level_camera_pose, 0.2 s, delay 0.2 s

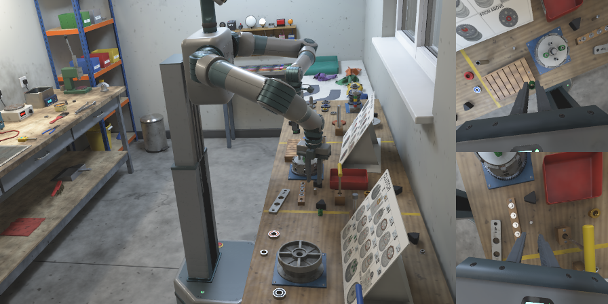R 275 861 1616, 1 100 9, 87 3 -49, 33. L 254 765 1988, 0 100 1, -47 0 -88, 18. Base. Camera 953, -4 40 92, 100 10 0
R569715654501600509587503451033 L563691747500600501453500412018 B500500500

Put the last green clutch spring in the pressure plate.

R569719628500600502579502438033 L563695721500600500474500403008
